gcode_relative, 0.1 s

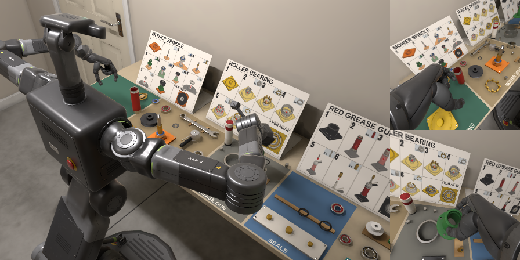R 470 -336 177, 11 33 -94, 95 -30 0, 30, tips 15 17 124, 14 78 125, 6 45 63, -10 42 56, -22 42 51. L 345 382 201, -12 -32 -94, -94 34 1, 35, tips 15 -12 124, 15 -81 126, 6 -44 74, -10 -40 66, -21 -39 59. Base. Camera -384 -811 1054, 56 51 -65, 67 -74 0

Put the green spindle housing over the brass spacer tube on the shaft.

T1 G91 G1 X-5.7 Y23.2 Z3.5 A0.1 B0.1 C1.8 S14.6
T2 G91 G1 X0.0 Y0.0 Z0.0 A0.0 B0.0 C0.0 S35.3
